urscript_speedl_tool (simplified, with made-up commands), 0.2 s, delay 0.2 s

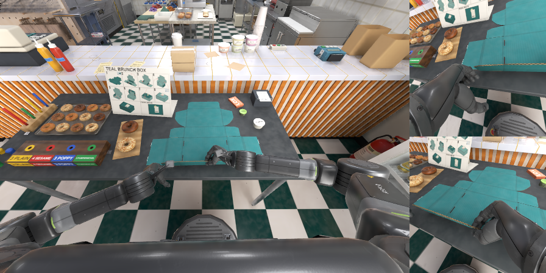R 14 594 324, -57 82 -9, -10 5 99, 0, tips 16 35 123, 21 46 123, 5 50 124, -13 51 122, -28 50 110. L -181 596 241, 27 96 5, 54 -11 -84, 68, tips 15 -5 124, 21 -89 125, 4 -89 125, -12 -89 122, -28 -91 108. Base. Head -1 51. Camera 655, 0 78 62, 100 0 0

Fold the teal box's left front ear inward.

right: speedl(in_tool([0.004, -0.002, 0.002, 0.00, 0.00, 0.00]), a=5)
right: rq_move(255)
right: set_thumb([-0.002, 0.006, -0.010])
right: set_index([0.000, 0.000, 0.000])
right: set_middle([0.000, 0.010, 0.001])
right: set_ring([-0.001, 0.003, 0.003])
right: set_little([0.000, 0.000, 0.000])
left: speedl(in_tool([-0.005, 0.000, -0.001, 0.00, 0.00, 0.00]), a=5)
left: rq_move(71)
left: set_thumb([0.000, 0.000, 0.000])
left: set_index([0.000, 0.000, 0.000])
left: set_middle([0.000, 0.000, 0.000])
left: set_ring([0.000, 0.000, 0.000])
left: set_little([0.000, 0.000, 0.000])
set_base([0.000, 0.000, 0.00])
set_head([0.00, 0.00])
